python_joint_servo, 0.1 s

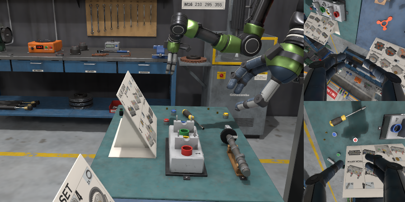R joints -13 11 101 -44 -106 -93, 549 -194 286, 14 -1 -99, -7 100 -2, 51, tips 0 -35 146, 12 34 146, -12 34 146. L joints 63 12 116 15 -95 -125, 406 577 399, 61 -33 -72, -1 91 -43, 42, tips 0 30 145, 12 -29 147, -12 -29 147. Torso joints 810. Base. Camera 569 1191 585, 4 -95 -32, -100 -5 1
right.servo_j([-0.223, 0.196, 1.765, -0.765, -1.855, -1.629])
right.gripper.move(0.051)
right.move_thumb(0.000, -0.035, 0.146)
right.move_index(0.012, 0.034, 0.146)
right.move_middle(-0.012, 0.034, 0.146)
left.servo_j([1.098, 0.206, 2.016, 0.269, -1.666, -2.189])
left.gripper.move(0.042)
left.move_thumb(0.000, 0.030, 0.145)
left.move_index(0.012, -0.029, 0.147)
left.move_middle(-0.012, -0.029, 0.147)
torso.move(0.810)
base.move(0.000, 0.000, 0.000)

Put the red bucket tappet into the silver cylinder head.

right.servo_j([-0.222, 0.191, 1.755, -0.762, -1.844, -1.619])
right.gripper.move(0.052)
left.servo_j([1.097, 0.199, 2.007, 0.269, -1.650, -2.193])
left.move_thumb(0.000, 0.031, 0.145)
torso.move(0.786)
